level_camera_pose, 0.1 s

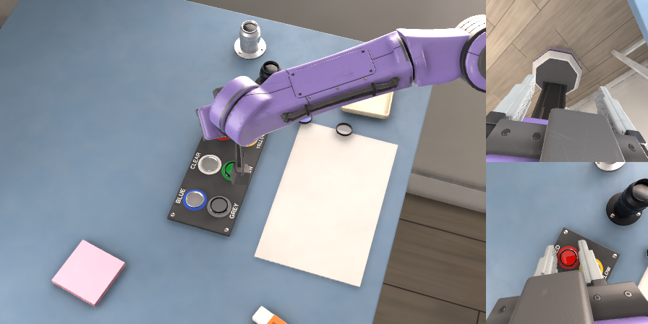R -43 1049 766, -17 83 53, 95 0 31, 35. L 360 905 367, 0 100 0, -36 0 93, 94. Camera 1077, -1 84 55, 100 1 0
R489762441483583553595500531035 L590726342500600500464500593094

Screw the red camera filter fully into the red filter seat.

R489760441481583553594500533035
